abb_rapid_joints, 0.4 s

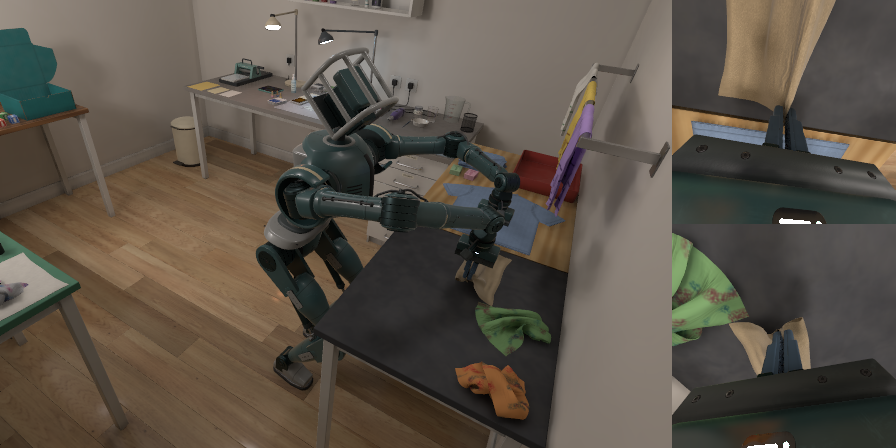R joints 109 10 -117 74 -61 72 145, 516 -22 828, -3 6 -100, -100 0 3, 3. L joints 93 42 -93 86 96 -89 -47, 514 218 827, -4 -5 -100, -100 1 4, 5. Torso joints 248. Base. Camera 576 -1010 1592, -39 73 -57, 86 50 6
T_ROB_R: MoveAbsJ [108.6,9.8,-117.3,73.9,-61.3,71.8,145.2], vmax, fine, tool0;
T_ROB_R: g_MoveTo 3.1;
T_ROB_L: MoveAbsJ [93.1,42.3,-92.5,86.3,96.2,-89.3,-46.6], vmax, fine, tool0;
T_ROB_L: g_MoveTo 5.1;
Set_torso [248.2];
Set_base [0.0,0.0,0.0];

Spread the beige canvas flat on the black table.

T_ROB_R: MoveAbsJ [110.1,10.1,-114.8,71.8,-56.7,78.3,143.4], vmax, fine, tool0;
T_ROB_R: g_MoveTo 0.0;
T_ROB_L: MoveAbsJ [96.5,41.0,-92.4,83.9,101.2,-95.4,-47.0], vmax, fine, tool0;
T_ROB_L: g_MoveTo 3.9;
Set_torso [249.2];
Set_base [-0.1,0.0,0.0];
